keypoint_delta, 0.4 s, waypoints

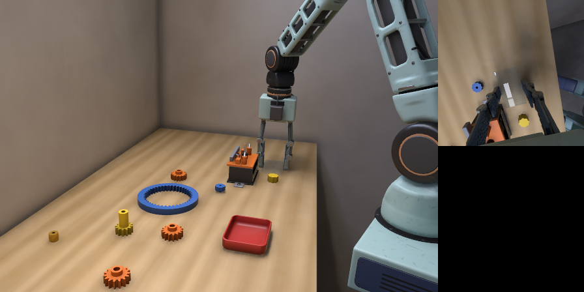R 167 374 1040, 0 100 0, 97 0 -23, 56. Base. Camera 397, 1 31 95, 100 -3 0

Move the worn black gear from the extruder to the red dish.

R500482500486501503515500496 B500500500
